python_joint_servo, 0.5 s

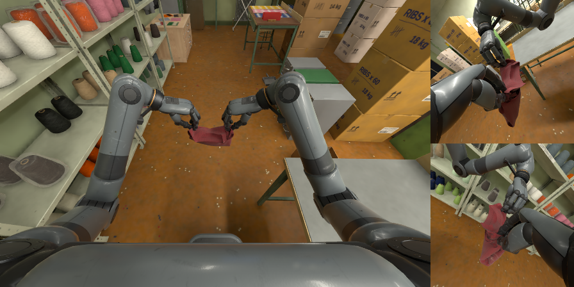R joints 26 27 -11 123 74 -92 -27, 494 -61 273, 3 21 -98, 15 97 21, 0, tips 18 44 121, 24 58 125, 6 56 125, -13 50 121. L joints 22 25 -6 124 71 -96 -26, 495 92 273, 3 -20 -98, -23 95 -21, 0, tips 14 -46 119, 25 -59 124, 6 -58 124, -13 -53 121. Torso joints 715. Base. Head 0 53. Camera 127 0 662, 60 0 -80, 0 -100 0
right.servo_j([0.449, 0.478, -0.198, 2.140, 1.292, -1.601, -0.465])
right.gripper.move(0.000)
right.move_thumb(0.018, 0.044, 0.121)
right.move_index(0.024, 0.058, 0.125)
right.move_middle(0.006, 0.056, 0.125)
right.move_ring(-0.013, 0.050, 0.121)
left.servo_j([0.391, 0.433, -0.101, 2.166, 1.243, -1.671, -0.453])
left.gripper.move(0.000)
left.move_thumb(0.014, -0.046, 0.119)
left.move_index(0.025, -0.059, 0.124)
left.move_middle(0.006, -0.058, 0.124)
left.move_ring(-0.013, -0.053, 0.121)
torso.move(0.715)
base.move(0.000, 0.000, 0.000)
head.move(-0.001, 0.925)

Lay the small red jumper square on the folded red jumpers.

right.servo_j([0.446, 0.479, -0.197, 2.146, 1.291, -1.601, -0.463])
right.move_thumb(0.023, 0.075, 0.104)
right.move_index(0.023, 0.035, 0.114)
right.move_middle(0.006, 0.044, 0.119)
left.servo_j([0.388, 0.433, -0.101, 2.173, 1.242, -1.672, -0.450])
left.move_thumb(0.021, -0.072, 0.105)
left.move_index(0.023, -0.038, 0.114)
left.move_middle(0.006, -0.047, 0.119)
left.move_ring(-0.013, -0.054, 0.121)
base.move(-0.109, 0.000, 0.002)
